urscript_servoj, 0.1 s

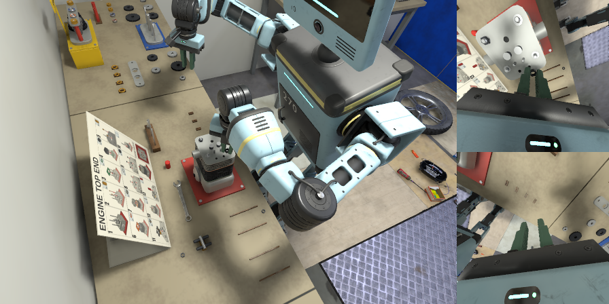R joints 119 66 -77 116 -76 107 8, 397 -328 281, -1 1 -100, 71 -71 -1, 21. L joints 115 23 -82 110 -81 98 139, 399 54 235, 1 0 -100, -77 63 0, 12. Torso joints 466. Base. Camera 653 502 920, -30 -51 -81, -91 40 8
servoj([2.0724, 1.1501, -1.3494, 2.0312, -1.3216, 1.8757, 0.1439]) # right
rq_move(206) # right
servoj([2.0058, 0.4065, -1.4227, 1.9215, -1.4178, 1.7150, 2.4191]) # left
rq_move(227) # left
set_torso([0.466])
set_base([0.000, 0.000, 0.0000])

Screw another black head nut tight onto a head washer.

servoj([2.0689, 1.1491, -1.3514, 2.0303, -1.3237, 1.8730, 0.1433]) # right
servoj([2.0231, 0.3619, -1.4271, 1.9133, -1.3890, 1.7016, 2.6221]) # left
rq_move(255) # left
set_torso([0.467])
set_base([0.000, 0.000, -0.0001])
